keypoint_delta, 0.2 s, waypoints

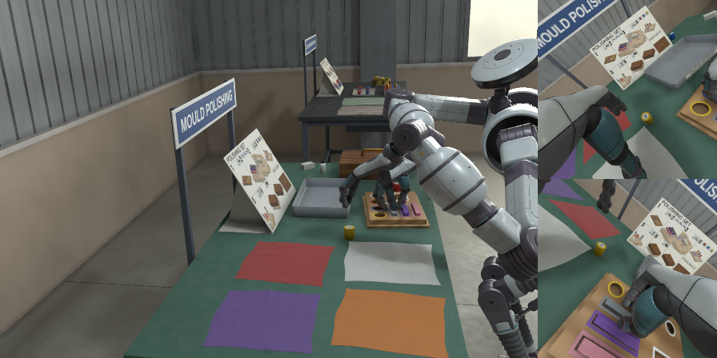R 386 682 1706, 1 100 5, -100 1 7, 22, tips 21 36 154, 30 78 154, 5 78 155. L 271 587 1490, 0 100 0, 91 0 -42, 119, tips 21 14 152, 30 -130 154, 6 -130 154. Base. Camera 733, -2 31 95, 100 6 0

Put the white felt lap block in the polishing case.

R501500501495499500504499499t500501500i500500500m500501500 L500500500 B499500500
